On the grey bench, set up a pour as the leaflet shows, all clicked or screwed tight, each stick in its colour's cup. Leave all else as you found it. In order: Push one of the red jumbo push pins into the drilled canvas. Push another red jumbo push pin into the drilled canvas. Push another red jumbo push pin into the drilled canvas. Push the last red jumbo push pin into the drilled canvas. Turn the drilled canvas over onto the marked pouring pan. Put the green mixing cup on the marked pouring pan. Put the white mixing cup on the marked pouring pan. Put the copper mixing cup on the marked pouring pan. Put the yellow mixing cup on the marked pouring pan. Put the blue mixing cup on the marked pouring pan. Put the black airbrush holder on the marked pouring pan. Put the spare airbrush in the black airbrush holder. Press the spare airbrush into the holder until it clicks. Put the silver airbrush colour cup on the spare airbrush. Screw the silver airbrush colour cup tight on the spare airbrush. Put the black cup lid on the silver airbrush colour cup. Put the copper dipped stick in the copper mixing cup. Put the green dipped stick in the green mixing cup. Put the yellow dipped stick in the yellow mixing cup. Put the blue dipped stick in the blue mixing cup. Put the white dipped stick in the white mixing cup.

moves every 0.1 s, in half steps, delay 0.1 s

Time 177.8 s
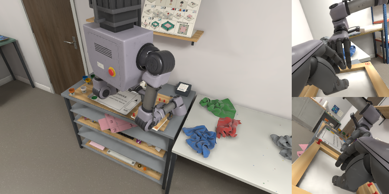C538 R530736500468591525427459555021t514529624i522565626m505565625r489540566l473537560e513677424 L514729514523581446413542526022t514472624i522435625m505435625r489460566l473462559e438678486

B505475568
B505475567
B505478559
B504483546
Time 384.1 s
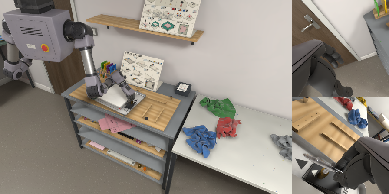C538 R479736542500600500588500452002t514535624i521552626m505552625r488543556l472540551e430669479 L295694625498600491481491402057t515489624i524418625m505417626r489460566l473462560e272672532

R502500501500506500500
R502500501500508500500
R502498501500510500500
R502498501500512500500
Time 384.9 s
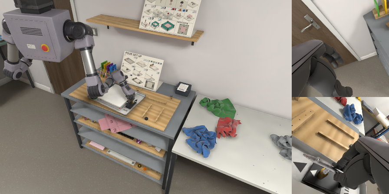C538 R479737543500600500582500442001t514536624i521551626m505553625r488543556l472540551e431670482 L295694625498600491481491402057t515489624i524418625m505417626r489460566l473462560e272672532

hold
hold
Rt505523491i499484493m500494497
Rt502508498i500494498m500498499
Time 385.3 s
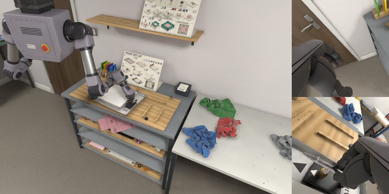C538 R479737543500600500581500442001t515535624i521551626m505552625r488543556l472540551e431670482 L295694625498600491481491402057t515489624i524418625m505417626r489460566l473462560e272672532

Rt500499500i500501500m500501500
hold
Ri500501500m500501500
Rt501500499
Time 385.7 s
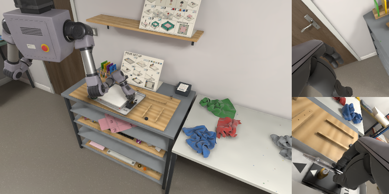C538 R479737543500600500581500442007t514532624i521553626m505554626r488543556l472540551e431670482 L295694625498600491481491402057t515489624i524418625m505417626r489460566l473462560e272672532

Rt501499499i500503499m500503499
Rt501495499i501511500m500508499r500499503l500499502
R500498500t501492500i502516499m500512499r500499505l500499504
Rt501489500m500512500r500499505l500499504
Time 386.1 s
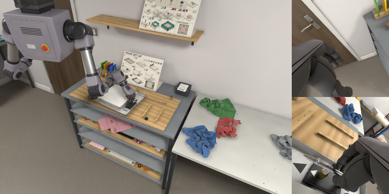C538 R479736543500600500581500442015t515529624i521559626m505559625r488542557l472540552e431670482 L295694625498600491481491402057t515489624i524418625m505417626r489460566l473462560e272672532

Rt500494501r500499505l500499505
Rt500498500r500499505l500499504
Rt500502500r500499504l500499504
Rt500503500r500499503
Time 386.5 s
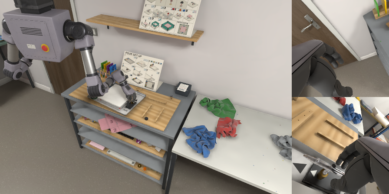C538 R479736543500600500581500442033t515522624i522569625m505569625r489541564l473538557e431670482 L295694625498600491481491402057t515489624i524418625m505417626r489460566l473462560e272672532

hold
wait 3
R500498500
R500482500
R502466501
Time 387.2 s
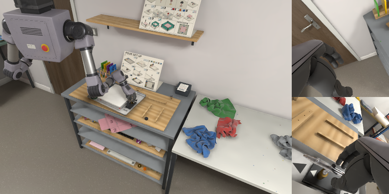C538 R479736543500600500581500442030t515524624i523570625m505569625r489540566l473538559e431670482 L295694625498600491481491402057t515489624i524418625m505417626r489460566l473462560e272672532

R510452503
R520450508500496500500
R549468523500486500500
R575492539500478500500
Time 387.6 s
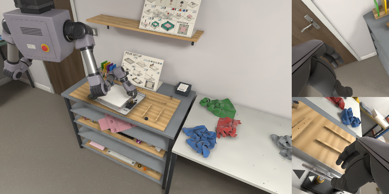C538 R482727544500600500582500443030t515524624i523570625m505569625r489540566l473538559e436668481 L295694625498600491481491402057t515489624i524418625m505417626r489460566l473462560e272672532

R592506548500474500500
R592510548500474500500
R586510542500476500500
R579510539501476498500
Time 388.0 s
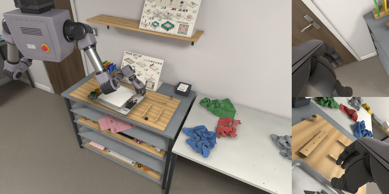C538 R500728553499600500591500459030t515524624i523570625m505569625r489540566l473538559e450665486 L295694625498600491481491402057t515489624i524418625m505417626r489460566l473462560e272672532

R566508534501480498500
R553508528501484498500
R534504517
hold
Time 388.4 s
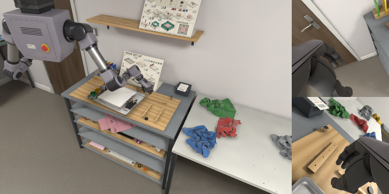C538 R513730560500600500596500471030t515524624i523570625m505569625r489540566l473538559e458663492 L295694625498600491481491402057t515489624i524418625m505417626r489460566l473462560e272672532

hold
hold
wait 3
R498502499
hold
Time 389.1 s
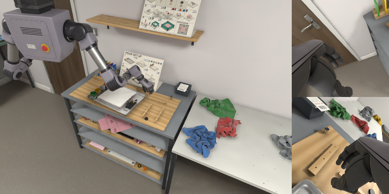C538 R513730560500600500596500471030t515524624i523570625m505569625r489540566l473538559e458663493 L295694625498600491481491402057t515489624i524418625m505417626r489460566l473462560e272672532

hold
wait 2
B503493500
B507481500
R505498503500498500500 B513468500
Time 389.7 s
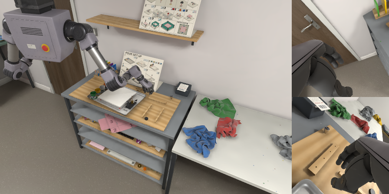C538 R514730560500600500596500471030t515524624i523570625m505569625r489540566l473538559e459663493 L296694625498600491481491402057t515489624i524418625m505417626r489460566l473462560e272672532

B517456500
R504498502 B521447500
B523441500
B524439500
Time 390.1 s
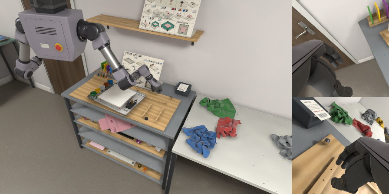C538 R538730565500600500596500472030t515524624i523570625m505569625r489540566l473538559e483663497 L319694629498600491481491402057t515489624i524418625m505417626r489460566l473462560e296672536

B523442500
B521447500
B518454500
B514466499
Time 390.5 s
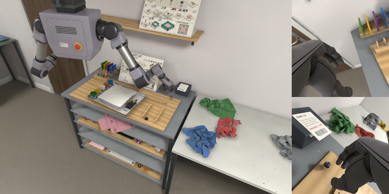C538 R562730569500600500596500472030t515524624i523570625m505569625r489540566l473538559e506663502 L344694634498600491481491402057t515489624i524418625m505417626r489460566l473462560e320672541

B508480500
hold
hold
hold
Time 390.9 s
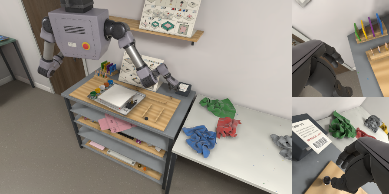C538 R567730570500600500596500472030t515524624i523570625m505569625r489540566l473538559e512663503 L349694635498600491481491402057t515489624i524418625m505417626r489460566l473462560e326672542

hold
hold
hold
R500522500t500498500i500501500m500502500
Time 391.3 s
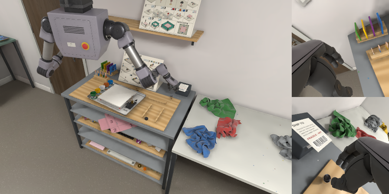C538 R567730570500600500596500472030t515524624i523570625m505569625r489540566l473538559e512663503 L348694635498600491481491402057t515489624i524418625m505417626r489460566l473462560e325672542

R503544499i500502500
R501558498
R501556498
R501550498
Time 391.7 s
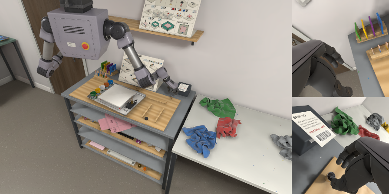C538 R567740570500600500596500472034t515523624i523571625m505571625r489540566l473538559e507667507 L349694635498600491481491402057t515489624i524418625m505417626r489460566l473462560e325672542

R501542498
R501532498
R500524500
R500514500
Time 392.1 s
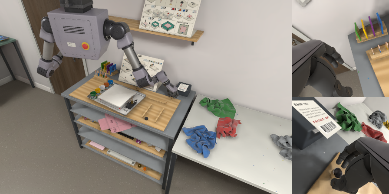C538 R567747570500600500596500472034t515523624i523571625m505571625r489540566l473538559e504669510 L349694635498600491481491402057t515489624i524418625m505417626r489460566l473462560e325672542

hold
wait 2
Rt500502500m500499500
Rt500505500i500496500m500496500
hold
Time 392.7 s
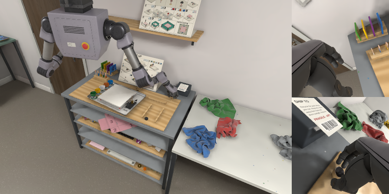C538 R567748570500600500596500472033t515523624i523571625m505571625r489540566l473538559e504669511 L349694635498600491481491402057t515489624i524418625m505417626r489460566l473462560e325672542

Rt500504500m500496500
Rt500504500i500496500m500496500
Rt500504500m500496500
Rt500504500i500496500m500496500
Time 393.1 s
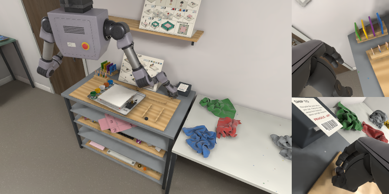C538 R567748570500600500596500472022t515529624i522566625m505565625r489540566l473538559e504669511 L349694635498600491481491402057t515489624i524418625m505417626r489460566l473462560e325672542

Rt500504500i500496500m500496500
Rt500504500m500496500
Rt500499500i500496500m500501500
Rt500505498i500499499m500499499
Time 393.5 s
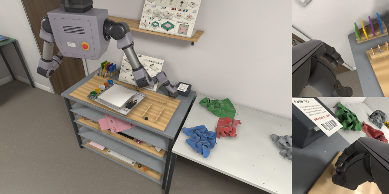C538 R567748570500600500596500472017t515531625i522563625m505562625r489540566l473538559e504669511 L349694635498600491481491402057t515489624i524418625m505417626r489460566l473462560e325672542

Rt501511497i500497499m500496498r500500497l500500498
Rt501514496i500496499m500494498
Rt501509498i500496499m500496499r500500497l500500497
Ri500495499m500495499r500500497
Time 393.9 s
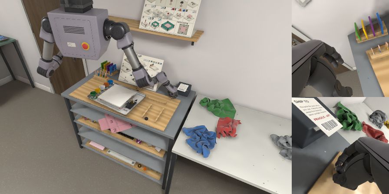C538 R567748570500600500596500472015t515534624i522563625m505562625r489540563l473538557e504669511 L349694635498600491481491402057t515489624i524418625m505417626r489460566l473462560e325672542

Rm500495498r500500497l500500498
Rl500500498
R500496500t501510497r500500497l500500498
R500482500i500495498l500501498
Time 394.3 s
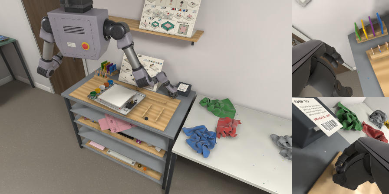C538 R567748570500600500596500472015t515533624i522563625m505562625r489540560l473538555e504669511 L349694635498600491481491402057t515489624i524418625m505417626r489460566l473462560e325672542

R500462500m500495498r500501497l500501498
R500444500l500501498
R500436500t501511497l500501498
R500456500i500494499m500494498r500501499
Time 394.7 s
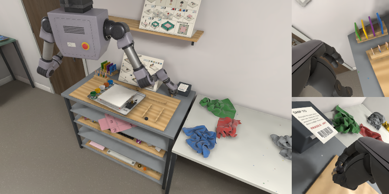C538 R567739570500600500596500472014t515533624i522563625m505562625r488541557l473539552e507667507 L349694635498600491481491402057t515489624i524418625m505417626r489460566l473462560e325672542

R500484500t501512496l500501499
Rr500501499
R500500500r500501499
Li500499500
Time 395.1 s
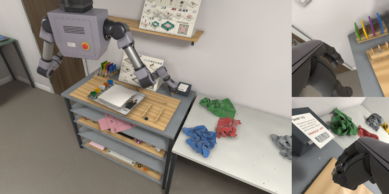C538 R567736570500600500596500472014t515534624i522563625m505562625r488542556l472540551e509665505 L349694635498600491481491402057t515489624i524418625m505417626r489460566l473462560e325672542

Lt516494501i501489499m500496501r500500502
Lt542470494i503471495m500484501r500501516l500501506
Lt554447478i505451481m500451493r499475547l499493527
Lt537430460i505453475m500444484r494424547l492457544
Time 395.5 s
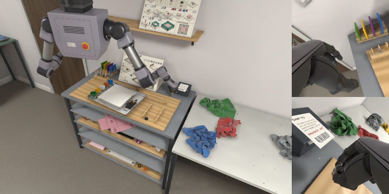C538 R567735570500600500596500472014t515534624i522563625m505562625r488543556l472540551e509665505 L349694635498600491481491402057t556465620i527389620m505398627r489460586l473464568e325672542

Lt500432456i503472482m500454480r492402519l484421524
Lt486456470i501490491r492418485l484423497
Lt486481487i501495494m500490491
Lt493495497m500493493r499488490
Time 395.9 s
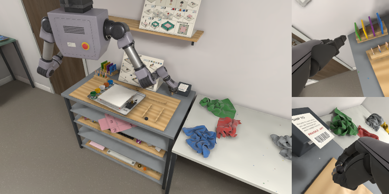C538 R567736570500600500596500472014t515534624i522563625m505562625r488543556l472540551e509665505 L349694635498600491481491402029t562400577i530361602m505353608r481362604l458386593e325672542

R497498501500498500500 L504500502500502500500t495497498r500497496
R486490509499490502500 L518506514499508497500r500499499l500499499
R473480518499480502500 L533510528498516495500
R463472524499470502500 L549514541497524492500
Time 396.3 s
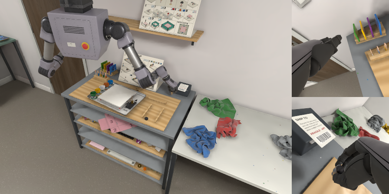C538 R565733572500600500598500479014t515534624i522563625m505562625r488543556l472540551e509665503 L352695638499600491475491404030t556397574i530357597m505347602r480355598l456379585e329673545

R457468527499464502500 L558516546496528491500
R454466528499462502500 L565518549497530489500
R455466531499462502500 L566518555497532489500
R454468528498462504500i499493498m500493497 L563518553497530489500
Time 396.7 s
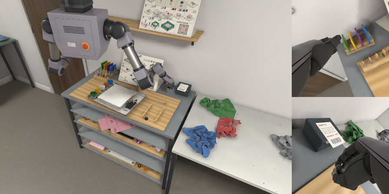C538 R557727576499600499600501501014t515534624i522563625m505562625r488543556l472540551e507665500 L363698646503599488458491410029t556396574i530357597m505347602r480355598l456378585e339676554

R454466528498460504500 L562516550497528489500
R457468527499462502500 L555514542497526489500
R457468527501462503500 L546514537497522492500
R457468527501462503500 L528508524500514496500
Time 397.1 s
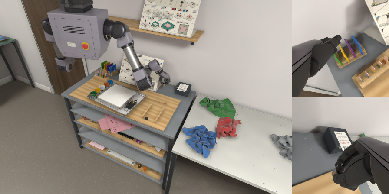C538 R547721582498600497596502528014t515533624i522563625m505561625r488543556l472540551e505665496 L375702656508598484440492421029t556396574i530357597m505347602r480355598l456378585e350676567

R458468525498460504500
R456470524498462504500
R457470527498462504500
R457468527499462502500
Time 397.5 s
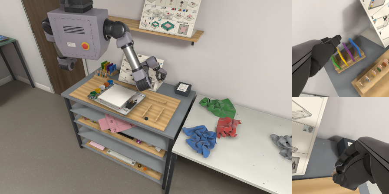C538 R538714587498600496584504553014t515533624i522563625m505561625r488543556l472540551e505664495 L377702658508598484437492423029t556396574i530357597m505347602r480355598l456378585e352675571

R457468527501460503500
R456468529500460504500
R457468527498462504500
R456468529499462502500
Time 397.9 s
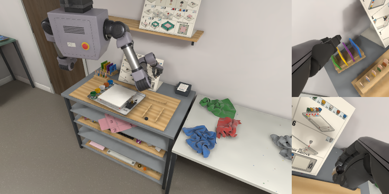C538 R528707594497600494564506577014t515533624i522563625m505561625r488543556l472540551e504666496 L377702658508598484437492423029t556396574i530357597m505347602r480355598l456378585e352675571

R454468528499462502500
R456466529498462504500
R454466528498462504500
R457468527499464502500
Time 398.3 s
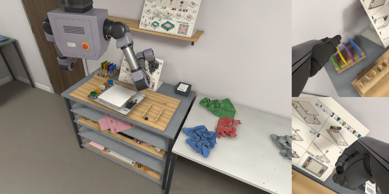C538 R520701599498600492544508590014t515533624i522563625m505561625r488543556l472540551e502668500 L377702658508598484437492423029t556396574i530357597m505347602r480355598l456378585e352675571

R460470525501468503500
R464474522499472502500
R470478518499476502500
R480486512499486502500
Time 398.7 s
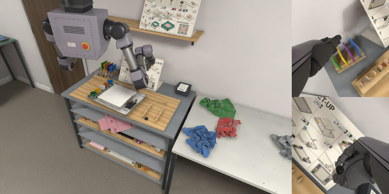C538 R512695603499600492523508597014t515533624i522563625m505561625r488543556l472540551e499671506 L377702658508598484437493423029t556396574i530357597m505347602r480355598l456378585e352675571

hold
hold
hold
hold
hold
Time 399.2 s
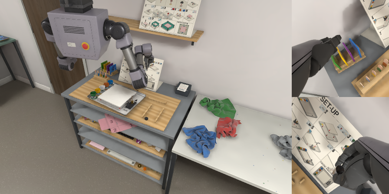C538 R511694604498600491519509598014t515533624i522563625m505561625r488543556l472540551e498672509 L377702658508598484437492423029t556396574i530357597m505347602r480355598l456378585e352675571

L499500502
hold
Rt501511497i499493497
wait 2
B497500501
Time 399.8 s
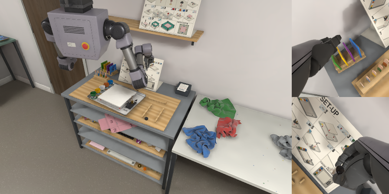C538 R511694604498600491519509598014t515533624i522562625m505561625r488543556l472540551e498672509 L377702658508598484437492423029t556396574i530357597m505347602r480355598l456378585e352675571

B490497502
B478492505
B466486507
B456482510
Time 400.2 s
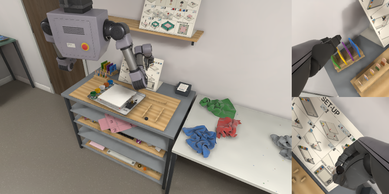C538 R511694601498600491518509598014t515533624i522562624m505561625r488543556l472540551e499672506 L377702654508598484437493422029t556396574i530357597m505347602r480355598l456378585e352675567

L499502497 B447479512
B442477513
B437475514
B436475514
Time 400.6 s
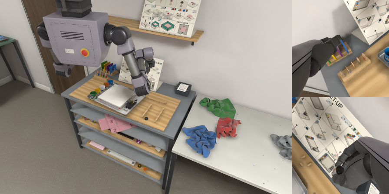C538 R513694579499600491515509598014t515533624i522562624m505561625r488543556l472540551e505672481 L377702627509598484440492420029t556396574i530357597m505347602r480355598l456378585e356675535

B437475514
B441477513
B445478512
B452481511
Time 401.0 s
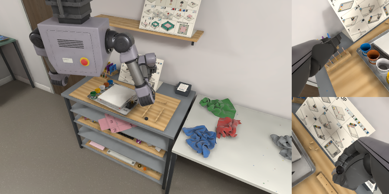C538 R516694559499600491511509599014t515533624i522562624m505561625r488543556l472540551e510672463 L378702602509598484443493418029t556396574i530357597m505347602r480355598l456378585e360675514

B463485509
B473489506
B485494503
B492497502
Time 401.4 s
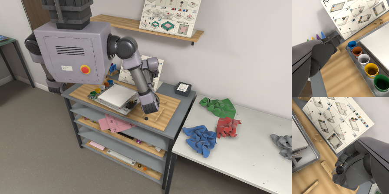C538 R518694543499600491509509599014t515533624i522562624m505561625r488543556l472540551e516672447 L380703583510598485445493417029t556396574i530357597m505347602r480355598l456378585e364675493

B490498502
B484496503
B484496503
hold
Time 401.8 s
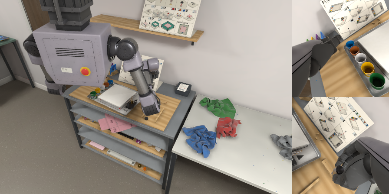C538 R519694539499600491508509599014t515533624i522562624m505561625r488543556l472540551e517672443 L380702578510598485446492416029t556396574i530357597m505347602r480355598l456378585e365675488

hold
B499500500
B498499501
B496499501
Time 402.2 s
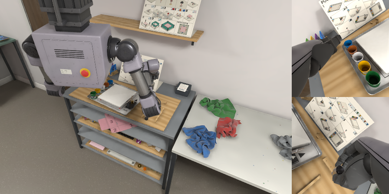C538 R519694538499600491508509599014t515533624i522562624m505561625r488543556l472540551e517672442 L380702577510598485446493416029t556396574i530357597m505347602r480355598l456378585e365675487

B495499501
B494499501
B494498502
B493498502
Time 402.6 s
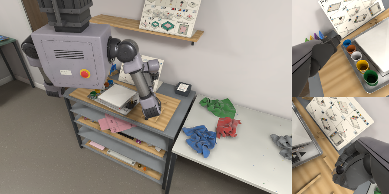C538 R519694536499600491507509599014t515533624i522562624m505561625r488543556l472540551e517672440 L380702574510598485446492416029t556396574i530357597m505347602r480355598l456378585e365675484

B492498501
B492498501
B491497502
B491497502
